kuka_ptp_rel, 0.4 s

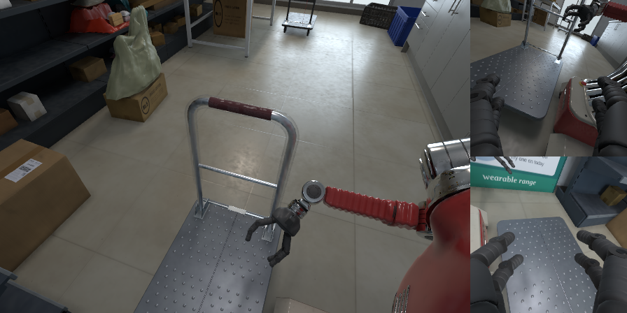R joints -14 22 14 116 83 -61 -9, 386 -236 468, 48 72 -50, 88 -35 33, 84, tips 18 -54 148, 18 46 147, -18 46 147, -18 -46 147. L joints 5 24 5 70 106 -87 -12, 356 245 372, 18 -96 -21, -92 -24 30, 126, tips 18 74 147, 18 -74 147, -18 -74 147, -18 74 147. Torso joints 163. Camera 370 125 1199, 21 -68 -70, -95 -32 3

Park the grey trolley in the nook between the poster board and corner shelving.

R: PTP_REL {A1 5.13, A2 7.49, A3 -0.48, A4 13.44, A5 -10.33, A6 -5.78, A7 11.11}
R: GRIP(94.9)
R: SET_thumb({thumb_x 0.0, thumb_y 2.4, thumb_z -0.7})
L: PTP_REL {A1 0.02, A2 -0.01, A3 -0.01, A4 -0.07, A5 -0.01, A6 -0.01, A7 -0.04}
